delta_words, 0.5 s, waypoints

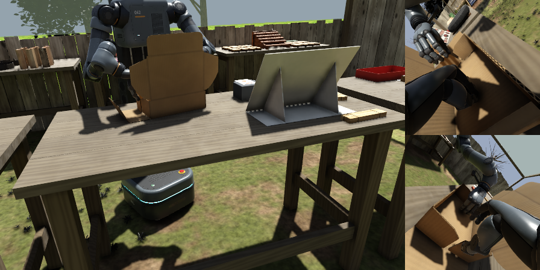R -267 307 1206, 33 95 -2, 84 -28 47, 57, tips 17 10 124, 27 83 125, 6 84 125, -16 84 121. L -123 379 1301, 6 99 -13, 87 1 50, 0, tips 16 -40 123, 24 -51 124, 6 -51 124, -13 -56 121. Base. Camera 1249, -2 39 92, 100 4 0

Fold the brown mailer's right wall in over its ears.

R left 82 up 37 near 38 tipaway 5 ccw 1 tipright 3 close 20t500509500i499489500m500489500r502490500 L right 4 down 10 away 3 tipaway 0t501498499i500499500m500501500r500499500 B500500500
